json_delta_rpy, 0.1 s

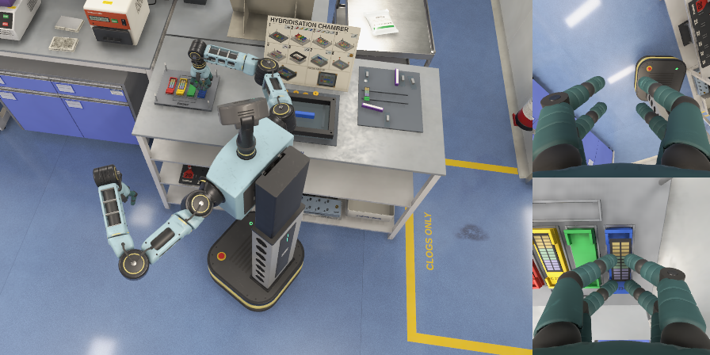R 570 -293 62, 0 0 -100, -86 -51 0, 7, tips 19 -12 131, 19 11 131, -19 11 131, -19 -12 131. L 339 370 161, 0 0 -100, 0 -100 0, 38, tips 19 27 131, 19 -27 131, -19 -27 131, -19 27 131. Base. Camera -481 610 1660, 28 -39 -88, -78 -63 3

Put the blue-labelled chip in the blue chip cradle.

{"right": {"position": {"x": 0.9, "y": -0.5, "z": -1.3}, "rotation": {"roll": -0.6, "pitch": -0.1, "yaw": 0.0}, "grip": 0.00}, "left": {"grip": 0.33}}
